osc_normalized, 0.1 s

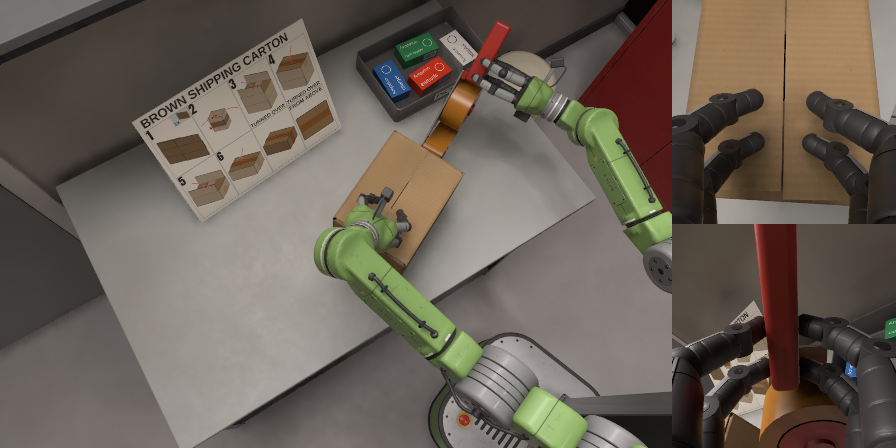R 682 -340 1103, 99 13 0, 9 -72 -69, 16, tips 18 -17 145, 18 15 145, -18 16 145, -18 -16 145. L 642 37 1064, 8 -64 -77, -99 -13 0, 30, tips 18 23 146, 18 -23 147, -18 -23 146, -18 23 146. Base. Camera 489 394 2076, 20 -26 -94, -76 -65 2

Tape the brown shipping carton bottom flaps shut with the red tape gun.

[-0.001, -0.002, -0.001, 0.004, 0.002, -0.002, 0.99, 0.000, 0.000, 0.000, 0.000, 0.000, 0.000, 0.000, 0.000, 0.000, 0.000, 0.000, 0.000, 0.000, 0.000, 0.000, 0.000, 0.000, 0.000, 0.53, 0.000, 0.000, 0.000, 0.000, 0.000, 0.000, 0.000, 0.000, 0.000, 0.000, 0.000, 0.000, 0.000, 0.000, 0.000]
